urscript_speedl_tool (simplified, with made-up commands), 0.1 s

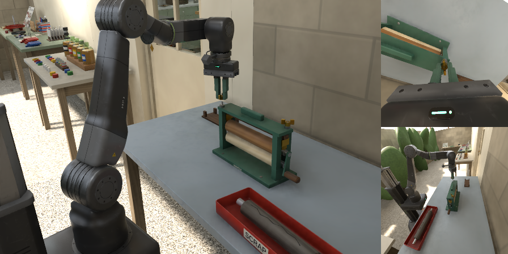R 85 401 1193, 0 100 0, -86 0 51, 15. Base. Camera 619, -2 40 92, 100 6 0

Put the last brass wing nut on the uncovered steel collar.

speedl(in_tool([0.000, 0.000, 0.000, 0.00, 0.00, 0.00]), a=5)
rq_move(255)
set_base([0.000, 0.000, 0.00])
